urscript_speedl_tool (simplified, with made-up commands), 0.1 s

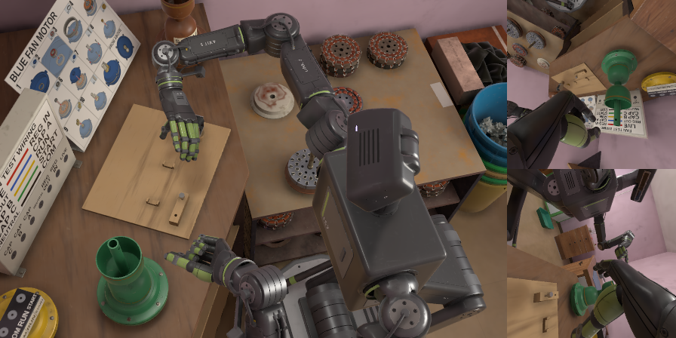R -156 1247 792, -23 76 -61, 62 -37 -69, 96, tips 15 -18 120, 22 112 120, 4 113 122, -13 113 119, -28 107 100. L -126 1088 439, -95 5 30, -20 -85 -49, 3, tips 15 -34 124, 16 -60 126, 6 -44 74, -10 -40 66, -21 -39 60. Base. Camera 1433, 2 86 51, 100 -3 0

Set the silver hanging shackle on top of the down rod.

right: speedl(in_tool([0.124, -0.124, -0.070, 0.64, 0.61, 1.18]), a=5)
right: rq_move(0)
right: set_thumb([0.000, 0.000, 0.000])
right: set_index([0.000, 0.000, 0.000])
right: set_middle([0.000, 0.000, 0.000])
right: set_ring([0.000, 0.000, 0.000])
right: set_little([0.000, 0.000, 0.000])
left: speedl(in_tool([0.000, 0.000, 0.000, 0.00, 0.00, 0.00]), a=5)
left: rq_move(247)
left: set_thumb([0.000, 0.000, 0.000])
left: set_index([0.000, 0.000, 0.000])
left: set_middle([0.000, 0.000, 0.000])
left: set_ring([0.000, 0.000, 0.000])
left: set_little([0.000, 0.000, 0.000])
set_base([0.000, 0.000, 0.00])
